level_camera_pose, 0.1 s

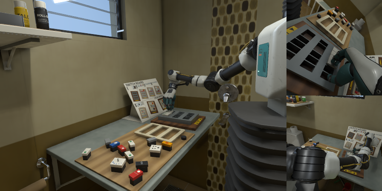R 188 316 1174, -1 100 -1, -54 -1 -84, 35, tips 15 21 124, 24 71 125, 6 71 125, -10 40 65, -22 39 59. Base. Camera 393, -1 18 98, 100 4 0
R547579543499600499446499416035t500500500i500500500m500500500r500500500l500500500 B500500500

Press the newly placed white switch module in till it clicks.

R547583543500600499446499416036i500501500m500501501r500500501l501500501
